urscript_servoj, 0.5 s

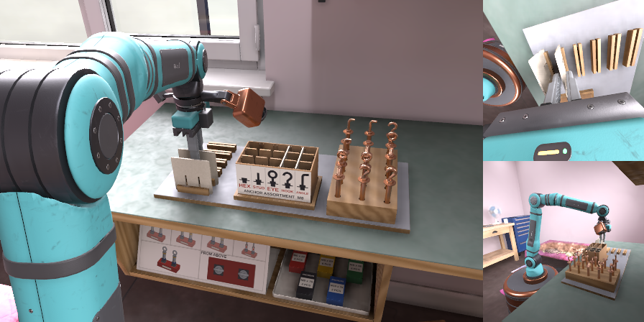R joints -7 10 97 0 73 102, 741 82 96, 0 0 -100, 100 -9 0, 12. Base. Camera -90 -241 613, 82 21 -53, 21 -98 -6
servoj([-0.1189, 0.1696, 1.6944, 0.0022, 1.2775, 1.7791])
rq_move(226)
set_base([0.000, 0.000, 0.0000])

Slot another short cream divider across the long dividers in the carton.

servoj([-0.1191, 0.1611, 1.6711, 0.0026, 1.3033, 1.7791])
rq_move(255)
